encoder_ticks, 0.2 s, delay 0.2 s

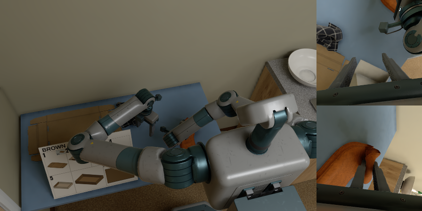R joints 59 -10 -124 73 -142 108 64, 537 -20 37, 54 -64 -56, 36 -42 83, 20. L joints 50 49 -67 120 65 -95 11, 488 258 178, -1 0 -100, -79 -61 1, 74. Torso joints 891. Base. Camera -306 437 1550, 55 -17 -82, -24 -97 4
2718,1930,635,2880,436,3280,2774,20,2623,2610,1289,3409,2785,967,2178,74,891,0,0,2048

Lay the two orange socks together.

2719,1940,630,2874,431,3265,2770,20,2639,2568,1322,3289,2786,964,2276,74,891,0,0,2048
